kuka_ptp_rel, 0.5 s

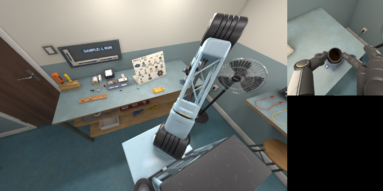R joints 56 40 3 104 -6 -6 93, 569 -676 160, 43 -52 -74, -78 -63 0, 39, tips 0 -32 175, 30 96 176, 0 30 178, -30 95 176. Torso joints 563. Base. Camera 8 171 858, 55 -27 -79, -43 -90 0

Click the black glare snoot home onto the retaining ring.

PTP_REL {A1 -0.10, A2 0.41, A3 -0.10, A4 -0.06, A5 0.10, A6 -0.33, A7 -0.07}
GRIP(24.1)
